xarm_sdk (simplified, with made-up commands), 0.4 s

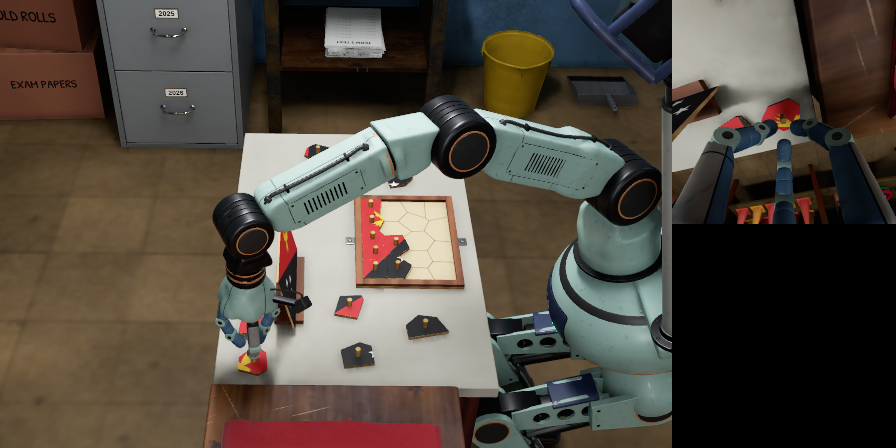R 612 257 52, 1 0 -100, 72 69 0, 18, tips 0 -17 147, 14 9 147, -14 9 147. Base. Camera 486 1253 1178, -1 -75 -66, -100 0 1
arm.set_servo_cartesian([611.9, 256.8, 52.3, 179.7, 0.1, 134.0])
arm.set_gripper_position(106)
arm.move_thumb(0.0, -17.2, 146.8)
arm.move_index(14.3, 8.5, 146.8)
arm.move_middle(-14.3, 8.7, 146.9)
base.move(0.0, 0.0, 0.0)

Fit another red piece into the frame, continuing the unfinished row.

arm.set_servo_cartesian([609.1, 256.3, 32.4, 179.7, 0.1, 134.0])
arm.set_gripper_position(102)
arm.move_index(14.2, 8.6, 146.9)
arm.move_middle(-14.2, 8.7, 147.0)
base.move(-0.2, 0.2, 0.0)
